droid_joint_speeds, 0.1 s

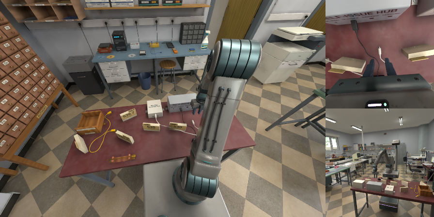R joints 20 24 -5 118 3 38 -27, 453 -174 125, -1 1 -100, 0 -100 -1, 30. Torso joints 522. Base. Head -9 49. Camera 1 138 731, 65 -10 -75, -15 -99 0

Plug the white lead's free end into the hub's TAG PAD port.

[0.02, 0.08, 0.01, 0.02, 0.01, -0.10, -0.02, 0.73, 0.000, 0.000, 0.000, 0.00, 0.00, 0.00]
